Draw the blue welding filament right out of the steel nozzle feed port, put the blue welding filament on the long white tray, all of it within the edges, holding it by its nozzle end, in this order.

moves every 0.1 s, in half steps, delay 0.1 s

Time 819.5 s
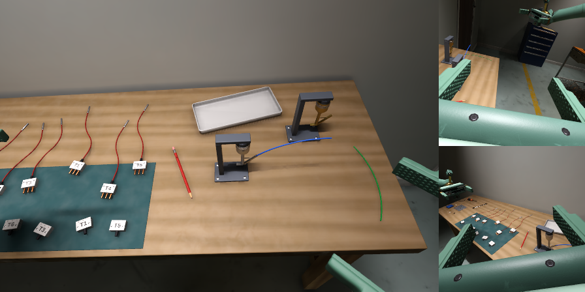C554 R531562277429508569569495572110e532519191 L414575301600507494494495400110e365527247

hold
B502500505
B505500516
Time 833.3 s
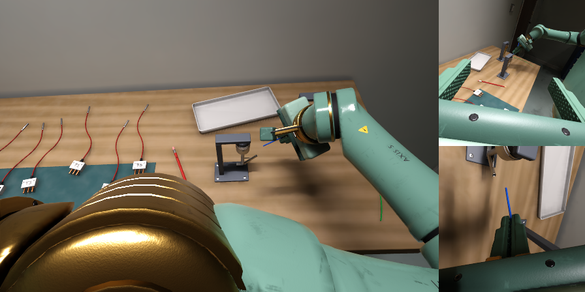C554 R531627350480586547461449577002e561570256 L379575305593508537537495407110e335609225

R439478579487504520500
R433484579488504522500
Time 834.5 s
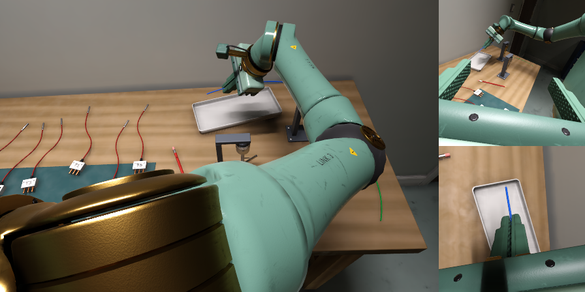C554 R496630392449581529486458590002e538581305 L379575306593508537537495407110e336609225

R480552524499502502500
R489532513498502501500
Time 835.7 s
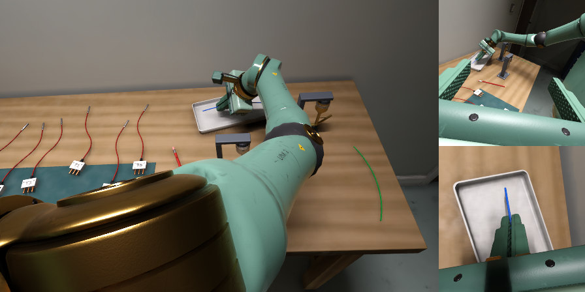C554 R492653397447580529488459591002e523588312 L379575306593508537537495407110e336609225

R500510500500500500518
R500504500
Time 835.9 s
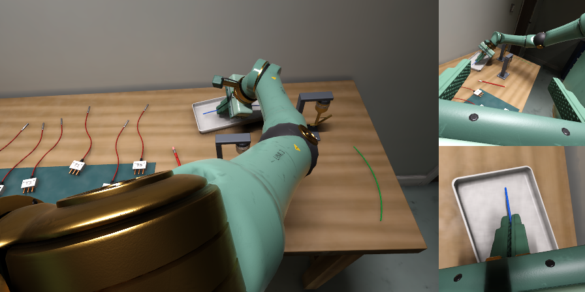C554 R492655397447580529488459591002e521588312 L379575306593508537537495407110e336609225

hold
hold
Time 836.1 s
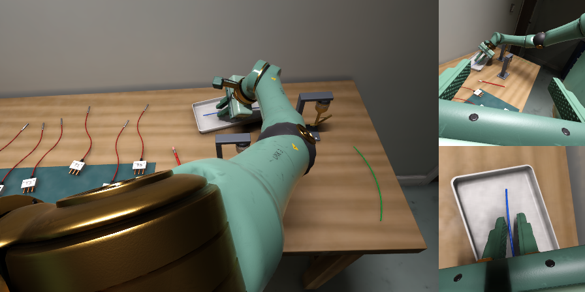C554 R492656397447580529488459591020e521588313 L379575306593508537537495407110e336609225

hold
hold
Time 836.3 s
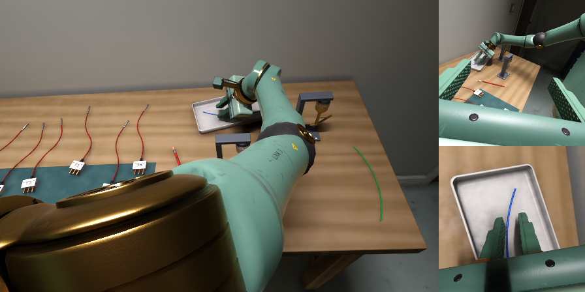C554 R492656397447580529488459591020e521588313 L379575306593508537537495407110e336609225

R500478500500500500503
R499454496500500500516
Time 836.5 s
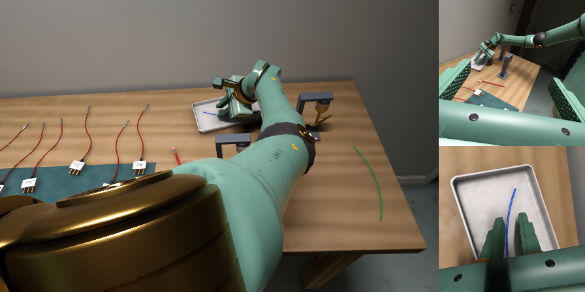C554 R492656397447580529488459591020e521588313 L379575306593508537537495407110e336609225

R499432488
R500420477500500500527e553490473
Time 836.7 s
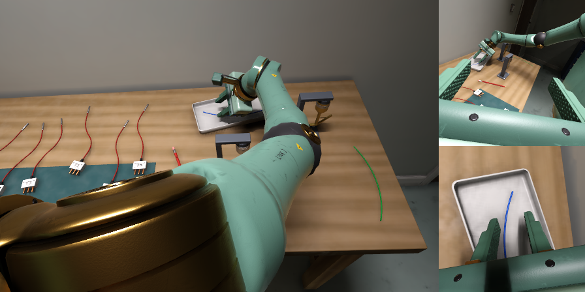C554 R491652397447580529488459591036e524588312 L379575306593508536537495407110e336609225

R498410463
R496410447498498501517
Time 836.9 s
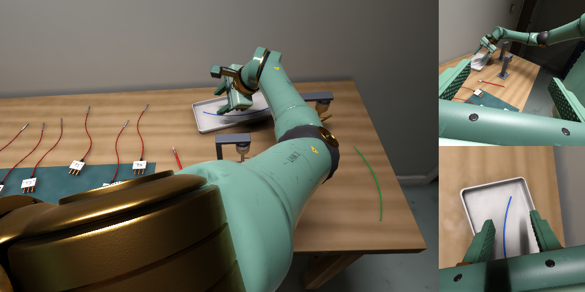C554 R491644395447580529488459591064e529586308 L379575306593508536537495407110e336609225

R496422447
R496440457
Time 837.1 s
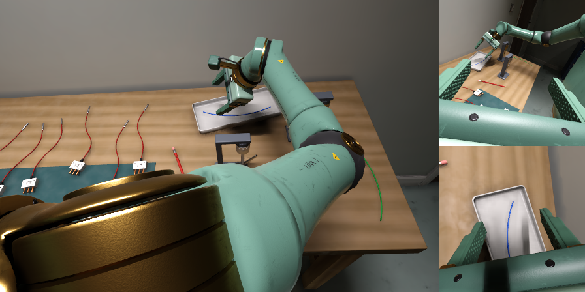C554 R491634390447580529488459591081e537584304 L379575306593507536537495407110e336609225

R497466476
hold
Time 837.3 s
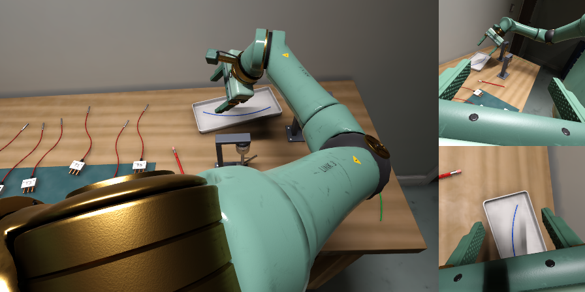C554 R491627385447580529488459591081e541581301 L379575305593508536537495407110e336609225

hold
hold
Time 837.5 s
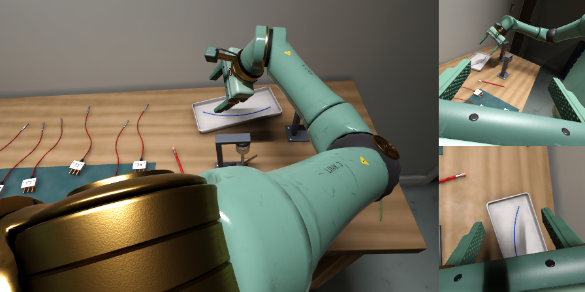C554 R491626384447580528488460591081e542581300 L379575306593508537537495407110e336609225

hold
hold
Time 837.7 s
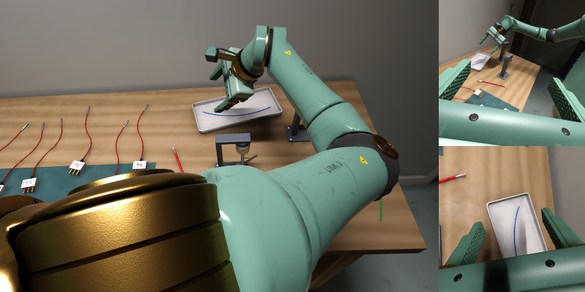C554 R491626384447580528488460591081e542581300 L379575306593508537537495407110e336609225

hold
hold
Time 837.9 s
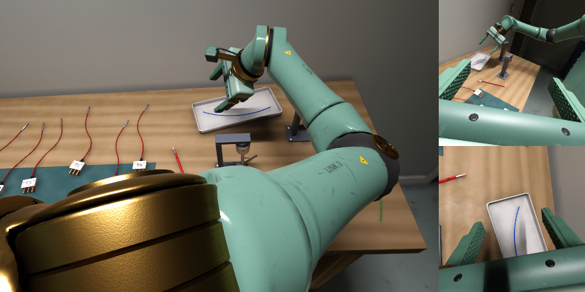C554 R491626384447580528488460591081e542581300 L379575306593508537537495407110e336609225

hold
hold
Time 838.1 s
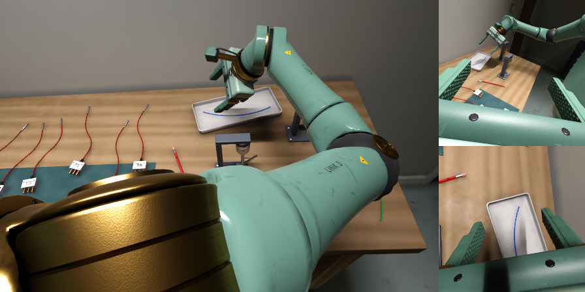C554 R491626384447580528488460591081e542581300 L379575306593508537537495407110e336609225

hold
hold
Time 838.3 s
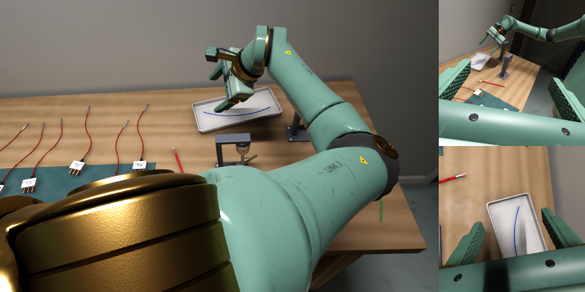C554 R491626384447580528488460591081e542581300 L379575306593508537537495407110e336609225

done
